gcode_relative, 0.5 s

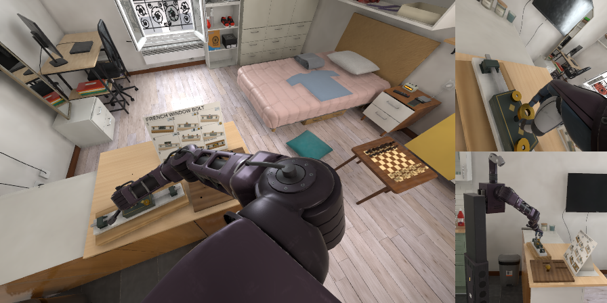R 548 76 141, 0 0 -100, 99 15 0, 16, tips 13 20 104, 12 59 105, 5 38 53, -8 36 47, -18 35 43. Base. Head -48 55. Camera 100 -55 809, 38 -43 -82, -74 -67 0

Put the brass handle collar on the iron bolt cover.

G91 G1 X-1.6 Y-1.5 Z-11.6 A0.0 B0.0 C0.0 S1.5
M100 (thumb) -0.4 -1.0 0.7
M100 (ring) 0.1 1.3 -0.6
